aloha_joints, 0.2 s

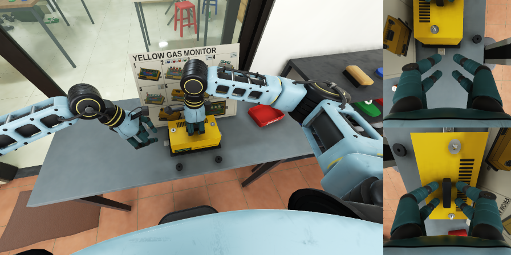R joints 73 33 -77 109 77 -97 74, 422 -80 97, 0 0 -100, 100 0 0, 30, tips 19 -23 131, 19 23 131, -19 23 131, -19 -23 131. L joints 77 55 -84 120 -87 65 -118, 406 80 106, 0 -45 -89, -100 0 0, 20, tips 19 18 131, 19 -18 131, -19 -18 131, -19 18 131. Torso joints 682. Base. Head -11 56. Camera 124 -13 550, 55 -11 -83, -19 -98 0
[1.338, 0.953, -1.470, 2.091, -1.522, 1.135, -2.060, 0.18, 0.019, 0.018, 0.131, 0.019, -0.018, 0.131, -0.019, -0.018, 0.131, -0.019, 0.018, 0.131, 1.276, 0.574, -1.352, 1.899, 1.350, -1.701, 1.283, 0.27, 0.019, -0.023, 0.131, 0.019, 0.023, 0.131, -0.019, 0.023, 0.131, -0.019, -0.023, 0.131, 0.682, 0.000, 0.000, 0.000, -0.191, 0.978]

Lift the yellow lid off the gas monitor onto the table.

[1.338, 0.953, -1.470, 2.091, -1.522, 1.135, -2.060, 0.20, 0.019, 0.019, 0.131, 0.019, -0.020, 0.131, -0.019, -0.020, 0.131, -0.019, 0.020, 0.131, 1.277, 0.575, -1.352, 1.899, 1.350, -1.701, 1.283, 0.09, 0.019, -0.012, 0.131, 0.019, 0.012, 0.131, -0.019, 0.011, 0.131, -0.019, -0.011, 0.131, 0.682, 0.000, 0.000, 0.000, -0.192, 0.978]
